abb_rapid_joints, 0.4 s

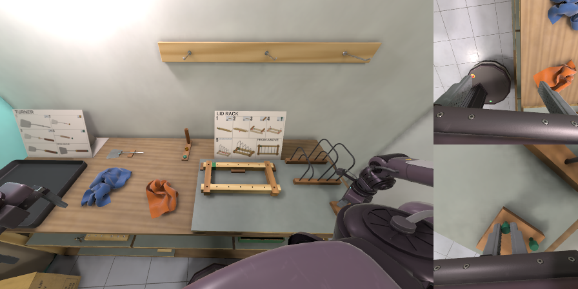R joints 65 109 -110 83 -47 13 52, 163 -668 67, 0 0 -100, 27 -96 0, 14. L joints 154 62 -146 120 -81 24 -166, 398 325 326, 0 0 -100, 84 -54 0, 110. Torso joints 766. Base. Camera 128 -34 720, 65 -28 -70, -39 -92 0
T_ROB_R: MoveAbsJ [65.4,108.8,-109.9,82.9,-47.5,12.6,51.9], vmax, fine, tool0;
T_ROB_R: g_MoveTo 14.3;
T_ROB_L: MoveAbsJ [153.8,61.5,-145.7,119.7,-80.9,24.3,-166.5], vmax, fine, tool0;
T_ROB_L: g_MoveTo 110.0;
Set_torso [765.8];
Set_base [0.0,0.0,0.0];

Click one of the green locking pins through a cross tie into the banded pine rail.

T_ROB_R: MoveAbsJ [65.5,113.9,-101.6,87.0,-56.0,11.4,49.9], vmax, fine, tool0;
T_ROB_R: g_MoveTo 0.4;
T_ROB_L: MoveAbsJ [153.9,61.6,-145.7,119.7,-81.0,24.3,-166.6], vmax, fine, tool0;
Set_base [0.1,0.0,0.0];
